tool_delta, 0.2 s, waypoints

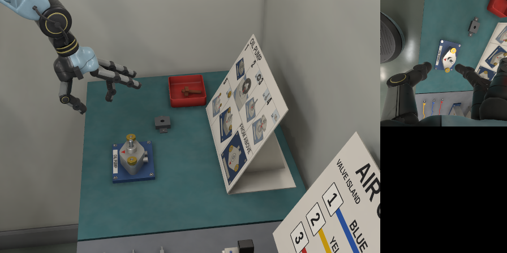R -290 882 1358, 25 96 11, 92 -27 29, 55, tips 0 -40 176, 30 124 157, 0 38 178, -30 124 157. Camera 1091, -2 58 81, 100 3 0

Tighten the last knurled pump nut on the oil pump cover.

R499478473490501509499t500500500i500500500m500500500r500500501
